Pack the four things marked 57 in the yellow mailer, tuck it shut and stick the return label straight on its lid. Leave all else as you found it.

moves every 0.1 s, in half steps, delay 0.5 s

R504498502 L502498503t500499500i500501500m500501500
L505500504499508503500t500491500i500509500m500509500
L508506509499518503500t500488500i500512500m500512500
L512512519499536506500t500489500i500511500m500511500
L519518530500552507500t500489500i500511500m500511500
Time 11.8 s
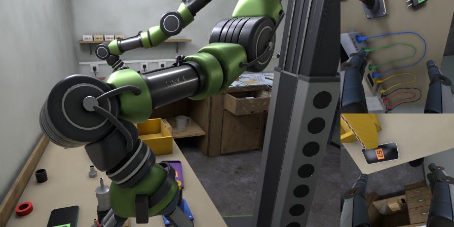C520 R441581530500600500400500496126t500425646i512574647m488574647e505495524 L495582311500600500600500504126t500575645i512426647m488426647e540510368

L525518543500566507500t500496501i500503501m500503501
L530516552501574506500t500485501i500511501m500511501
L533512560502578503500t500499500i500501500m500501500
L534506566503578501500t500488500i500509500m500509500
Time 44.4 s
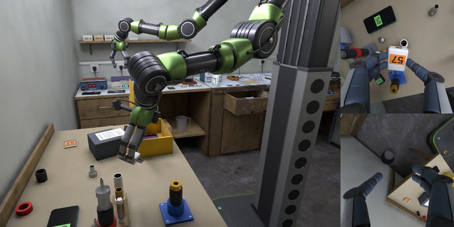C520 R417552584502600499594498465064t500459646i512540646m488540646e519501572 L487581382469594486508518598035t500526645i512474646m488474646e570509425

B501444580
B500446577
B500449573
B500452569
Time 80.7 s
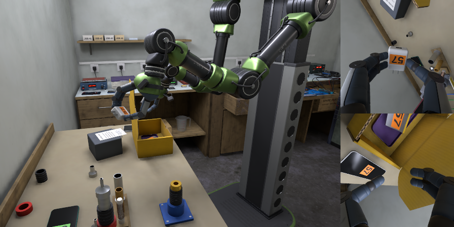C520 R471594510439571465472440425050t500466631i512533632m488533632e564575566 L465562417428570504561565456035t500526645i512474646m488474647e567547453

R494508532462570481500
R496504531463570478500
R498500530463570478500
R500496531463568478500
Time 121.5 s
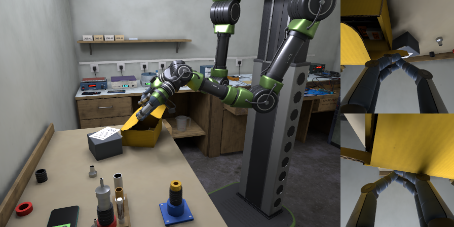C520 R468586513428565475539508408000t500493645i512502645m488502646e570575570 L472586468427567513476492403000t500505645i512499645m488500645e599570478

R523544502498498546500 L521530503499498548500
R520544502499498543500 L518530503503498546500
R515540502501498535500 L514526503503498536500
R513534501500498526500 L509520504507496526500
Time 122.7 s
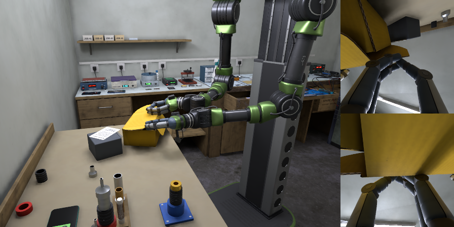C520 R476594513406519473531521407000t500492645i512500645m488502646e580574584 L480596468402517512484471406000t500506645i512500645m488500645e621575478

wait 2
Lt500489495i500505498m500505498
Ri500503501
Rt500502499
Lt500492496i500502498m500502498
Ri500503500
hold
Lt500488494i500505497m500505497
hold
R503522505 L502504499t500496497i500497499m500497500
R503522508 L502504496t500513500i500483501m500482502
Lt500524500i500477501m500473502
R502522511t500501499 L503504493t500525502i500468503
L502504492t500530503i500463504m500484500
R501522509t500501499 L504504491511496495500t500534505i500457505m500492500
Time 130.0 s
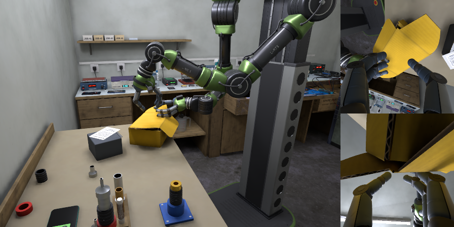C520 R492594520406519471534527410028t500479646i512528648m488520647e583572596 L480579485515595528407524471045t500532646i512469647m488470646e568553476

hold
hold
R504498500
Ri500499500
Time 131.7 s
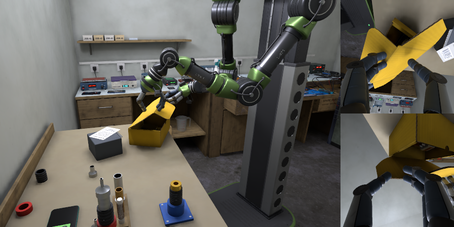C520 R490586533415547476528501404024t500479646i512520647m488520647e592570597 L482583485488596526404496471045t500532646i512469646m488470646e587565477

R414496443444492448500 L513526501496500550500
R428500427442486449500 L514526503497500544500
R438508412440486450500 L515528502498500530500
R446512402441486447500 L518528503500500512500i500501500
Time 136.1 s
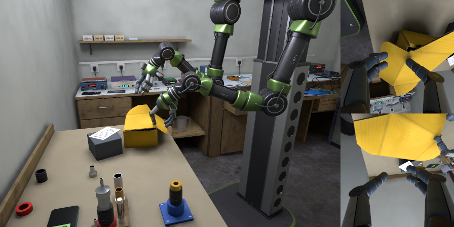C520 R467571525454579459565499424040t500471646i512528647m488528647e567575569 L490597486472593525406480471035t500525646i512472646m488472646e606572478

R518532522552472531500 L480434487t500504500
R517532513543476523500 L482428478
R513524506527484514500 L483424473
R508514502 L484422467t500501500
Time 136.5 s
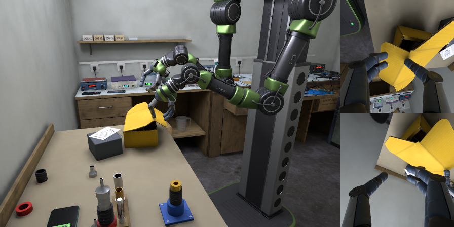C520 R471569534439576476570537439040t500471646i512528647m488528647e583575579 L489589486473593525406480471035t500524645i512472646m488472646e600571478

R504506500504496502500 L487436461499494506500
L492454453497482514500
L498480444492470524500
L506500437484460538500
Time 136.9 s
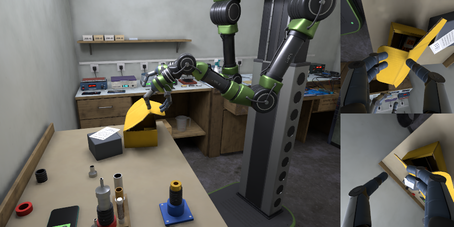C520 R474574538429570488569564466040t500471646i512528647m488528647e593572587 L485578483473593525406480471039t500528645i512472646m488472646e593568476

L512520443476458548500
L513540461470466554500
L511546484472478553500
L503540501481492545500
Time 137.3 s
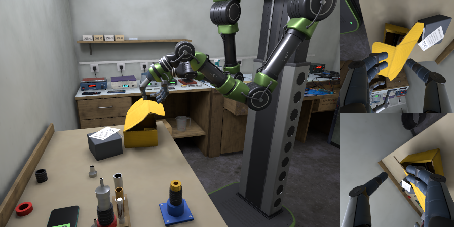C520 R474576538429569488569566471040t500471646i512528647m488528647e594572588 L482567475465591521410474464040t500529645i512472646m488472646e591567475

L500526507490498532500
hold
L500506504
hold
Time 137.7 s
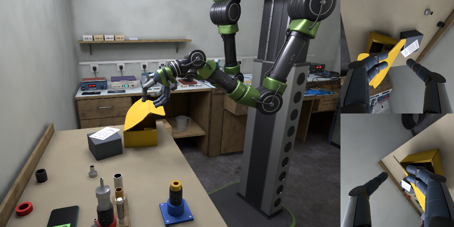C520 R474576538428569488569566470040t500471646i512528647m488528647e594572588 L483571467441581501429448453040t500529645i512472646m488472646e608573477

hold
hold
hold
hold
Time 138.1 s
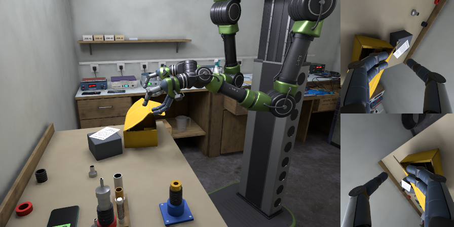C520 R474576538429569488569566470040t500471646i512528647m488528647e594572588 L482575467428569494440433455040t500529645i512472646m488472646e616574478

R501498502 L502498499
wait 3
R504504502504500507500 L506504501496502505500
R506512501509498511500 L510512501489502509500
R510522501516496518500 L514522503481502514500
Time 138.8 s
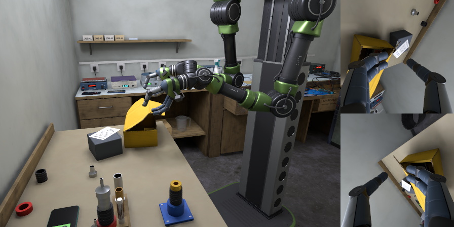C520 R474576538429569488569566470040t500471646i512528647m488528647e594572588 L482576467428569494440434455040t500529645i512472646m488472646e616574478

R512528500521496522500 L514528503473502517500
R501532497518496522500 L502532503476502515500
R485536495515496517500 L487538501481502512500
R467536492 L468536499
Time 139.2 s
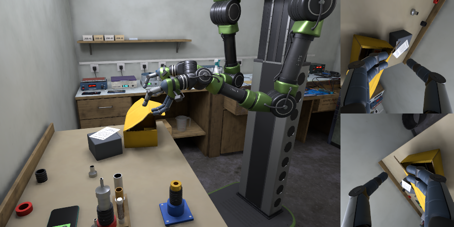C520 R474577538426567490566570473040t500471646i512528647m488528647e595571589 L483577467426566493442430458040t500529645i512472646m488472646e617574478

R457536492 L457536496
R452534492 L452534495
R452532492 L453534496
R458530493 L457528496
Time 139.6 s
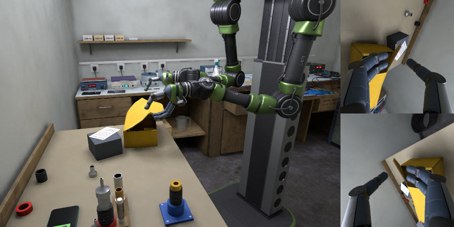C520 R474581538420559494559579481040t500471646i512528647m488528647e596570591 L483581467421559486447422467040t500529645i512472646m488472646e621575478

R465524493 L466524498
R479516497 L477516498
hold
hold
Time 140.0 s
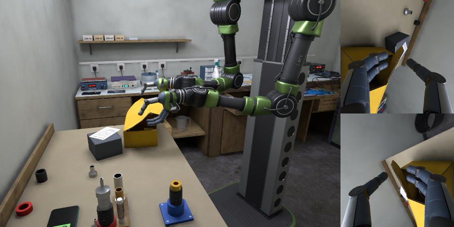C520 R465588536419558495558580483040t500471646i512528647m488528647e592572586 L474588467420558485448420469040t500529645i512472646m488472646e615574478

hold
Rt500504500i500496500m500496500 Lt500496500i500504500m500504500
Rt500505500i500495500m500495500 Li500505500m500505500
Rt500505500i500495500m500495500 Lt500496500i500505500
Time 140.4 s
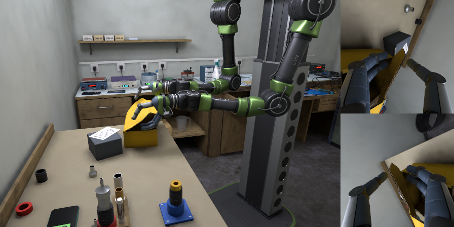C520 R461591536419558495558580483040t500471646i512528647m488528647e589573583 L470591466420558485448420469040t500529645i512472646m488472646e610573478

R500498500t500505500i500495500m500495500 Lt500496500i500505500m500505500
Rt500505500i500495500m500495500 Lt500496500i500505500m500505500
Rt500505500i500495500m500495500 Lt500496500i500505500m500505500
Rt500505500i500495500m500495500 Lt500496500i500505500m500505500
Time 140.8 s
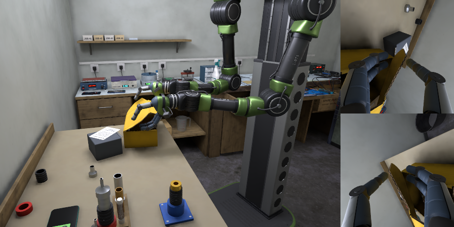C520 R461591536419558495558580483034t500474646i512525647m488525647e589573583 L470591466420558485448420469034t500526645i512475646m488475646e610573478

Rt500505500i500495500m500495500 Lt500496500i500505500m500505500
Rt500505500i500495500m500495500 Lt500496500i500505500m500505500
Rt500505500i500495500m500495500 Lt500496500i500505500m500505500
Rt500505500i500495500m500495500 Lt500496500i500505500m500505500
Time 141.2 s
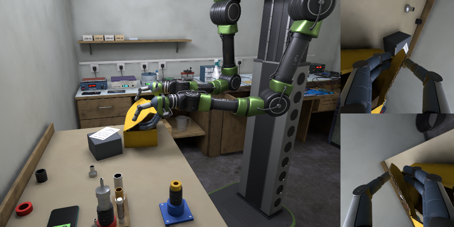C520 R461591536419558495558580483021t500480646i512519647m488519647e589573583 L470591466420558485448420469023t500521645i512481646m488481646e610573478

Rt500505500i500495500m500495500 Lt500496500i500505500m500505500
Rt500505500i500495500m500494500 Lt500496500i500505500m500505500
Rt500500499i500495500m500499500 Lt500496500i500505500m500501500
Rt500499499i500495500m500500499 Lt500501500i500505500
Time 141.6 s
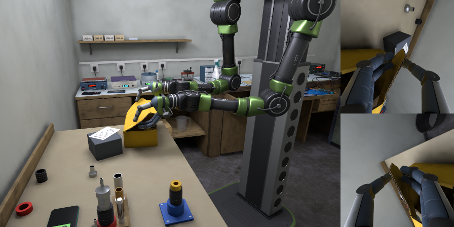C520 R461591536419558495558580483010t500486646i512513647m488513647e589573583 L470591466420558485448420469012t500516645i512487647m488487647e610573478

Rt500506497i500497498m500494497 Lt500498499i500501499m500504499
Rt500512496i500495497m500490496 Lt500493497i500504498m500508497
Rt500515494i500493496m500488496 Lt500488495i500506496m500511496
Rm500487495 Lt500488495i500507497
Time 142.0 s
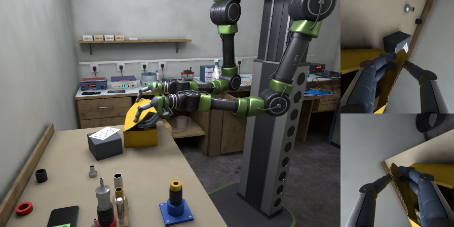C520 R461591536419558495558580483004t500488646i512508647m488511648e589573583 L470591466420558485448420469006t500513646i512492647m488489647e610573478

Rt500511495 Lm500512495
hold
hold
hold
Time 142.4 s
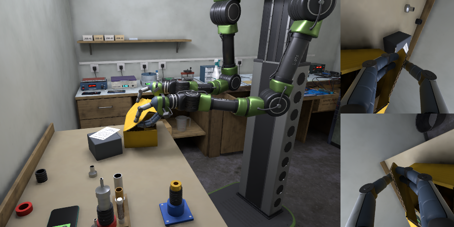C520 R461591536419558495558580483000t500491645i512505645m488511647e589573583 L470591466420558485448420469000t500511644i512496645m488490647e610573478

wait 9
R503498498
R506498494 L507498496
R507498489500498500500i500493497 L512496490500498500500
R509496480499496498500 L518496484501496497500
R510496475501494497500 L522496479501494497500
R512496471500494496500 L526496474501494497500
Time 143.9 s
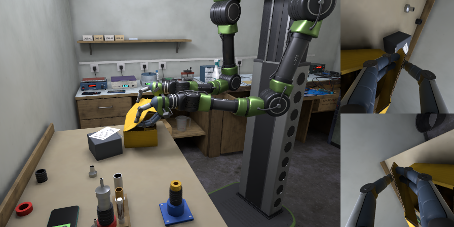C520 R461591536419558495558580483000t500491645i512504645m488510647e589573583 L470591466420558485448420469000t500510644i512497645m488491647e610573478

R513496468500494496500 L529496470501494497500
R514494465500494496500 L529494468501492494500
R514494463501492494500 L531494466501492494500
R514494463501492494500 L534494467501492494500
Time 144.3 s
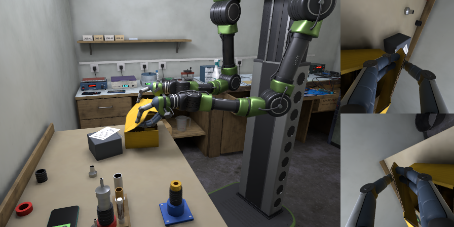C520 R462591533420559493559579485000t500491645i512504645m488510647e588573583 L472591463421559483448421468000t500510644i512497645m488491647e612574478

R513496461501492494500 L534494467501492494500
R514496463500492496500 L532494468502492496500
R513496464501492497500 L530496469502492496500
R513496468501494497500 L527496471501492497500
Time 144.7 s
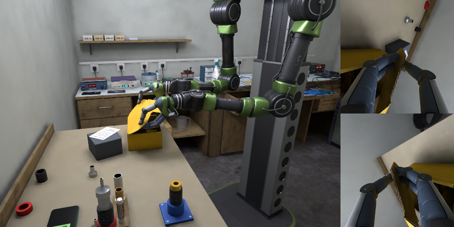C520 R464591528422561491562577487000t500491645i512504645m488510647e587574583 L476591459423561481447423466000t500510644i512497645m488491647e615574477

R511496469501494497500 L525496475501494497500
R510496475501496497500t500510496i500492496 L522496479501494497500
R509496480501496497500 L518496484501496497500
L512496490
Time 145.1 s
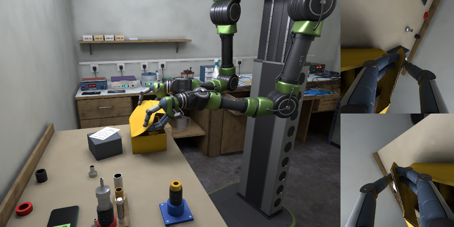C520 R466590521424564487565576490000t500491645i512504645m488510647e585574583 L482590453426564478446425462000t500510644i512497645m488491647e618575477

R506498494 Lt500491496i500505497
hold
hold
hold
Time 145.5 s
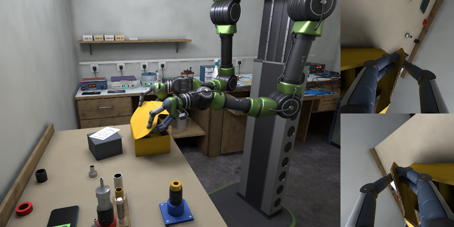C520 R467590516425565486566575493000t500491645i512504645m488510647e583574582 L485590449428565476446426461000t500510644i512497645m488491647e621575477

Rt500505498i500496498m500494498 Lt500495499i500503499m500506498
Rt500501500i500500501m500499500 Lt500501500i500500501m500501500
Rt500499500i500502500m500502500 Lt500501500i500498500m500498500
Rt500497500i500503500m500503500 Lt500502500i500497500m500497500
Rt500496499i500504499m500504499 L500500500t500502499i500496499m500497499
Ri500504500 Li500497500
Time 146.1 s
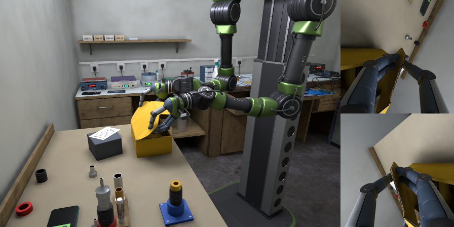C520 R467590516426565485567574493000t500491645i512504645m488510647e583574582 L486590448428565476446426460000t500511645i512497644m488491647e621575477

Rm500502500 Lm500499500
Rt500499500i500503500 Lt500500501i500495501m500498500
R500496500495500496500i500504501 L502498499504500500500t500501501i500494502
R497492499489500490500t500499501i500504501 L501494497515500498500i500494502m500499500
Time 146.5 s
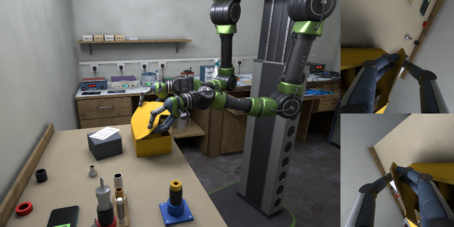C520 R468590516426565485567574493006t500487645i512508645m488513647e583574582 L486590448428565476446426460006t500513644i512494644m488487647e621575477

R494490499482500486500 L497490495524500497500
R493488497478500483500i500502501 L493488497528500496500
R492488498478498483500 L492488498528502496500
R492488498479498482500 L492488498527502495500i500499500
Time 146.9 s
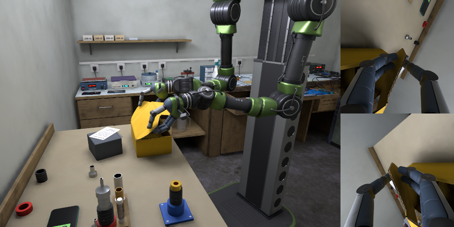C520 R468590516426566485567574493010t500486645i512511645m488515647e583574582 L486590448428565476446426460009t500514645i512490645m488486646e621575477

R490488499478496481500 L489488497527504495500
R489488497480496479500 L488488496526504493500
R487488499480494479500 L488488496526506493500
R486488497481494481500 L488486496526506493500
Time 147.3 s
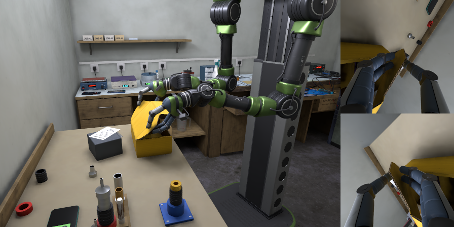C520 R466588515432570477573566485013t500485646i512514646m488515647e582575580 L484589448430570486444434450012t500515645i512487646m488485647e618575476

R486488497482492483500 L488488496525508494500m500501500
R489488497484492482500 L488488496525508494500t500501500
R487490499485490483500 L488490496522510493500
R487490499485490483500 L488490496522510493500
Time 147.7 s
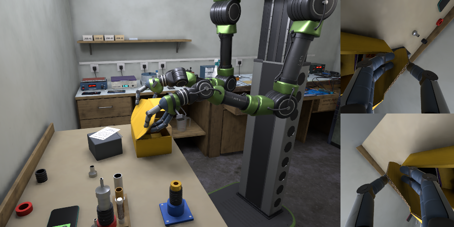C520 R464587514441574467581555479013t500485646i512514647m488515647e580575578 L482587447432574499441445441012t500515645i512486646m488485647e613574475

R486492497485490483500 L487492494520510494500m500502499
R486492497487490482500m500499499 L487490494521512492500
R485492498488488481500 L487492494520512490500
R483492499488488481500 L484490493519512488500m500502499
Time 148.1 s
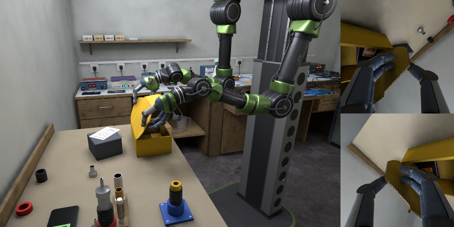C520 R462585513452576455588543479013t500485646i512514647m488515647e577575575 L480585447436576515435457437014t500516645i512486646m488485647e608573472

R483492499491486482500 L484494493519512488500
R482492497493488481500 L484492493516512488500
R482492497496488479500m500498500 L483494492514512484500m500502500
R482494497500488477500 L483492492512512481500
